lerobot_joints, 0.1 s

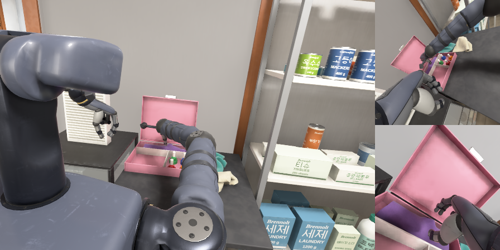R joints 96 5 -113 43 55 -39 69, 838 -73 93, 40 -2 -92, 91 -4 40, 44, tips 15 17 124, 24 77 125, 6 76 125, -10 41 66, -21 39 60. L joints 119 46 -91 111 98 -69 31, 490 101 242, 0 0 -100, -78 62 0, 16, tips 15 -31 124, 24 -62 125, 7 -62 125, -10 -40 66, -21 -39 60. Torso joints 551. Base. Camera -184 -211 545, 94 3 -33, 7 -99 9
{"right_j1.pos": 96.1, "right_j2.pos": 5.3, "right_j3.pos": -113.1, "right_j4.pos": 42.7, "right_j5.pos": 54.8, "right_j6.pos": -39.3, "right_j7.pos": 69.2, "right_grip.pos": 46, "right_thumb_x.pos": 15.3, "right_thumb_y.pos": 17.1, "right_thumb_z.pos": 124.2, "right_index_x.pos": 23.6, "right_index_y.pos": 76.5, "right_index_z.pos": 125.0, "right_middle_x.pos": 6.4, "right_middle_y.pos": 76.4, "right_middle_z.pos": 125.1, "right_ring_x.pos": -9.7, "right_ring_y.pos": 40.7, "right_ring_z.pos": 65.6, "right_little_x.pos": -21.2, "right_little_y.pos": 39.1, "right_little_z.pos": 59.7, "left_j1.pos": 118.9, "left_j2.pos": 46.1, "left_j3.pos": -90.9, "left_j4.pos": 110.8, "left_j5.pos": 98.0, "left_j6.pos": -68.9, "left_j7.pos": 30.5, "left_grip.pos": 17, "left_thumb_x.pos": 15.0, "left_thumb_y.pos": -31.1, "left_thumb_z.pos": 124.1, "left_index_x.pos": 23.7, "left_index_y.pos": -62.2, "left_index_z.pos": 125.3, "left_middle_x.pos": 6.5, "left_middle_y.pos": -62.5, "left_middle_z.pos": 124.9, "left_ring_x.pos": -9.9, "left_ring_y.pos": -40.0, "left_ring_z.pos": 65.8, "left_little_x.pos": -21.0, "left_little_y.pos": -39.1, "left_little_z.pos": 59.8, "t1.pos": 551.4, "forward.pos": 0.0, "left.pos": 0.0, "turn_left.pos": 0.0}

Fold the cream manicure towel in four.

{"right_j1.pos": 99.6, "right_j2.pos": 11.9, "right_j3.pos": -112.7, "right_j4.pos": 54.8, "right_j5.pos": 53.7, "right_j6.pos": -43.0, "right_j7.pos": 72.0, "right_grip.pos": 46, "right_thumb_x.pos": 15.1, "right_thumb_y.pos": 17.6, "right_thumb_z.pos": 124.3, "right_index_x.pos": 23.6, "right_index_y.pos": 77.0, "right_index_z.pos": 125.0, "right_middle_x.pos": 6.5, "right_middle_y.pos": 76.3, "right_middle_z.pos": 125.1, "right_ring_x.pos": -9.8, "right_ring_y.pos": 40.8, "right_ring_z.pos": 65.4, "right_little_x.pos": -21.1, "right_little_y.pos": 39.3, "right_little_z.pos": 60.1, "left_j1.pos": 118.9, "left_j2.pos": 46.1, "left_j3.pos": -90.9, "left_j4.pos": 110.9, "left_j5.pos": 98.0, "left_j6.pos": -68.9, "left_j7.pos": 30.5, "left_grip.pos": 17, "left_thumb_x.pos": 14.9, "left_thumb_y.pos": -30.6, "left_thumb_z.pos": 124.2, "left_index_x.pos": 23.7, "left_index_y.pos": -62.2, "left_index_z.pos": 125.3, "left_middle_x.pos": 6.3, "left_middle_y.pos": -62.7, "left_middle_z.pos": 125.4, "left_ring_x.pos": -10.0, "left_ring_y.pos": -39.9, "left_ring_z.pos": 65.7, "left_little_x.pos": -20.8, "left_little_y.pos": -39.1, "left_little_z.pos": 59.9, "t1.pos": 551.4, "forward.pos": 0.1, "left.pos": 0.0, "turn_left.pos": 0.0}
